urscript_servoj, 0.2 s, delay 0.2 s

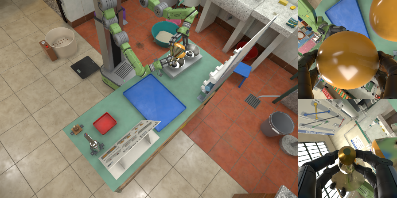R joints 19 5 59 17 137 -93 143, 670 -159 274, 55 79 28, -38 54 -75, 22, tips 18 -19 145, 18 19 145, -18 24 147, -18 -24 147. L joints -10 33 47 43 85 -118 -59, 656 -87 335, 16 -75 -64, 63 58 -52, 113, tips 19 65 148, 18 -63 148, -18 -63 148, -18 63 148. Torso joints 731. Base. Camera 990 -1064 1356, -21 42 -88, 81 58 9
servoj([0.3392, 0.0833, 1.0277, 0.3054, 2.3904, -1.6263, 2.4975]) # right
rq_move(210) # right
set_thumb([0.018, -0.019, 0.145]) # right
set_index([0.018, 0.019, 0.145]) # right
set_middle([-0.018, 0.024, 0.147]) # right
set_ring([-0.018, -0.024, 0.147]) # right
servoj([-0.1759, 0.5772, 0.8196, 0.7456, 1.4872, -2.0520, -1.0354]) # left
rq_move(27) # left
set_thumb([0.019, 0.065, 0.148]) # left
set_index([0.018, -0.063, 0.148]) # left
set_middle([-0.018, -0.063, 0.148]) # left
set_ring([-0.018, 0.063, 0.148]) # left
set_torso([0.731])
set_base([0.000, 0.000, 0.0000])

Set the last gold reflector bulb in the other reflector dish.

servoj([0.3393, 0.0791, 1.0286, 0.3069, 2.3968, -1.6267, 2.5001]) # right
rq_move(204) # right
set_thumb([0.018, -0.020, 0.146]) # right
set_index([0.018, 0.021, 0.145]) # right
set_middle([-0.018, 0.026, 0.147]) # right
set_ring([-0.018, -0.025, 0.147]) # right
servoj([-0.1761, 0.5757, 0.8189, 0.7467, 1.4874, -2.0492, -1.0364]) # left
rq_move(56) # left
set_thumb([0.019, 0.044, 0.151]) # left
set_index([0.018, -0.032, 0.151]) # left
set_middle([-0.018, -0.032, 0.150]) # left
set_ring([-0.018, 0.032, 0.150]) # left
set_base([0.000, 0.000, 0.0002])
